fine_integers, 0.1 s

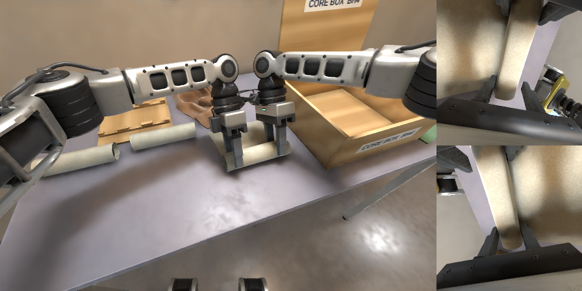R 435 -156 28, -52 -16 -84, 81 25 -54, 43. L 397 -42 31, -52 -17 -84, -80 -24 54, 54. Base. Head 0 49. Camera 117 0 398, 66 0 -75, 0 -100 0
43485,-15582,2838,-16244,-21965,6437,4330,39716,-4171,3144,21201,-15688,-4554,5402,0,0,0,-16,8500

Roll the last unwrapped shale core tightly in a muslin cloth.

43435,-15598,2665,-16182,-21939,6479,3819,40110,-3978,3141,21234,-15669,-4558,5516,4,4,0,-19,8500
